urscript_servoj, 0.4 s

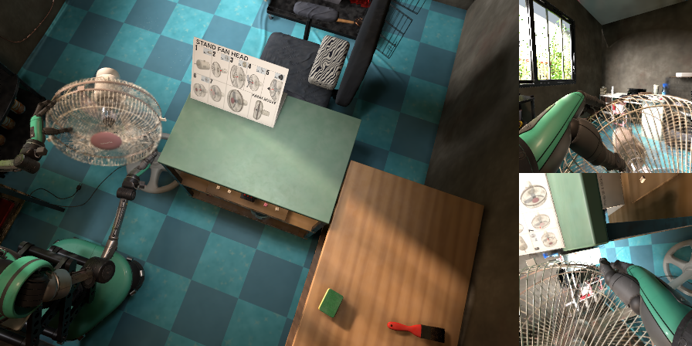R joints 29 17 -9 84 16 -16 144, 727 -236 769, 83 47 30, 52 -44 -73, 15, tips 59 94 83, 31 119 116, 5 128 122, -20 122 116, -45 107 98. L joints 90 15 -67 97 -6 -89 108, 685 -22 1045, 80 -24 -56, -57 -60 -56, 96, tips 15 10 123, 21 -102 125, 4 -103 125, -13 -103 122, -27 -102 104. Torso joints 141. Base. Camera 375 -933 2259, 27 9 -96, 32 -95 0
servoj([0.5049, 0.2883, -0.1591, 1.4595, 0.2765, -0.2818, 2.5100]) # right
rq_move(216) # right
set_thumb([0.059, 0.094, 0.083]) # right
set_index([0.031, 0.119, 0.116]) # right
set_middle([0.005, 0.128, 0.122]) # right
set_ring([-0.020, 0.122, 0.116]) # right
set_little([-0.045, 0.107, 0.098]) # right
servoj([1.5716, 0.2560, -1.1676, 1.6893, -0.1099, -1.5518, 1.8848]) # left
rq_move(0) # left
set_thumb([0.015, 0.010, 0.123]) # left
set_index([0.021, -0.102, 0.125]) # left
set_middle([0.004, -0.103, 0.125]) # left
set_ring([-0.013, -0.103, 0.122]) # left
set_little([-0.027, -0.102, 0.104]) # left
set_torso([0.141])
set_base([0.000, 0.000, 0.0000])

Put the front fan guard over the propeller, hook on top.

servoj([0.5985, 0.2334, -0.1844, 1.3262, 0.2687, -0.2159, 2.4871]) # right
rq_move(254) # right
set_index([0.030, 0.113, 0.118]) # right
set_middle([0.006, 0.121, 0.126]) # right
set_ring([-0.019, 0.114, 0.120]) # right
set_little([-0.043, 0.103, 0.101]) # right
servoj([1.5475, 0.2711, -1.1700, 1.6290, -0.1318, -1.4670, 1.9094]) # left
rq_move(33) # left
set_thumb([0.017, 0.005, 0.124]) # left
set_index([0.020, -0.102, 0.126]) # left
set_middle([0.005, -0.078, 0.124]) # left
set_little([-0.028, -0.102, 0.104]) # left
set_base([0.000, 0.000, 0.0002])
